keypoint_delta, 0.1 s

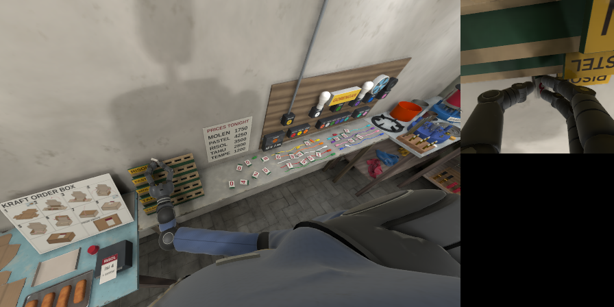R -381 653 483, -35 -20 91, -91 -17 -39, 12, tips 0 -17 175, 15 17 177, -15 18 177. Base. Head -21 49. Camera 885, 0 75 66, 100 0 0

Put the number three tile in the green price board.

R500500500518503508481496493t500488502i500511501m500510501
